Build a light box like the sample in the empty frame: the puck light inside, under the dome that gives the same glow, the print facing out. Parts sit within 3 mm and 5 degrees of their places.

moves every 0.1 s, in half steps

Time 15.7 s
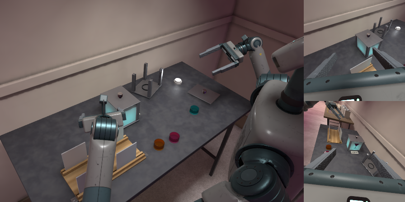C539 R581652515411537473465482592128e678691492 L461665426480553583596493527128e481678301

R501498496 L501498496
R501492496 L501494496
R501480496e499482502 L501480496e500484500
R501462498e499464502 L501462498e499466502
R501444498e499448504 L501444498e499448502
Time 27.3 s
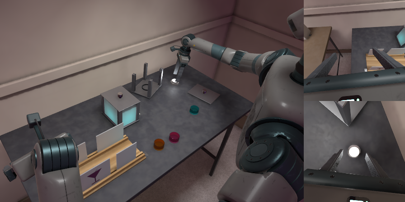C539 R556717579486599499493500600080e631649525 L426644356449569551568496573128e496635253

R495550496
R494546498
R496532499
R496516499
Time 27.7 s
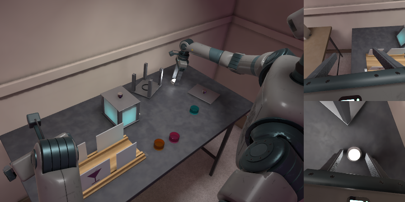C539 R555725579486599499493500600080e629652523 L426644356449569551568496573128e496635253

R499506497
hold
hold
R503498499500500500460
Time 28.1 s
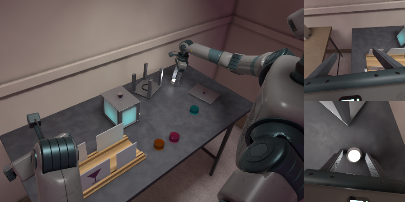C539 R555726579486599499493500600080e628652523 L426644356449569551568496573128e496635253

R503498499500500500460
R503498499500500500460
R503498499500500500490
R503498499500500500490
R503498499500500500490
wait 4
R501486498
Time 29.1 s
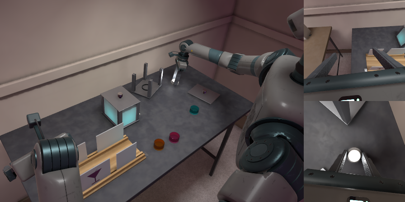C539 R555726579486599499493500600053e628652523 L426644356449569551568496573128e496635253

R501470498
R499442497
R497416497
R494390494499502502500e503468516
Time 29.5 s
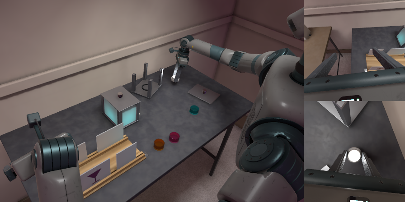C539 R555717579486599499493500600053e630649525 L426644356449569551568496573128e496635253

R488374492499506502500
R479370487500508500500
R470370484500512500500
R453378476498516499500
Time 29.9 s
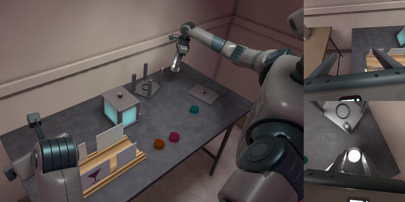C539 R550693577486599500500500600053e628641528 L426644356449569551568496573128e496635253

R437390467498520499500
R417414458500526500500
R400438451500532500500
R390470445500536500500e406500492
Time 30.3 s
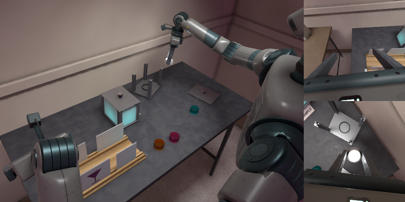C539 R537682570486599502514500599053e619640529 L426644356449569551568496573128e496635253

R386496444500538500500
R389526447500538500500
R397550449499534502500
R411576456502530501500
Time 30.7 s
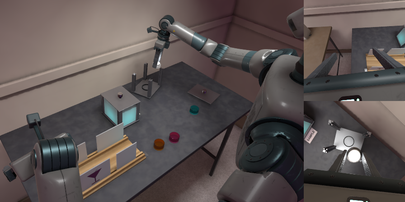C539 R518687562487599504535501594053e603642526 L426644356449569551568496573128e496634253

R428594464502524501500
R448610472502518501500
R466616481499512502500
R482608490
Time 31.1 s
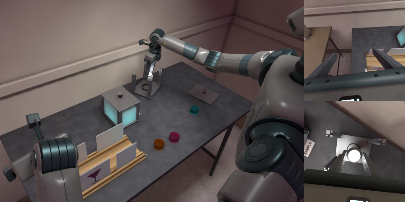C539 R509705557488599506544500590053e595649520 L426644356449569551568496573128e496634253

R494590494e485538474
R497564497502502501500
R501542498
hold
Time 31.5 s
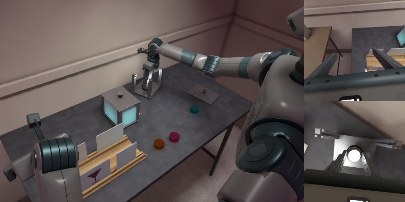C539 R508717557488599506545500589053e593655516 L426644356449569551568496573128e496634253

R503506499
R503500499
hold
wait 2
R503502499
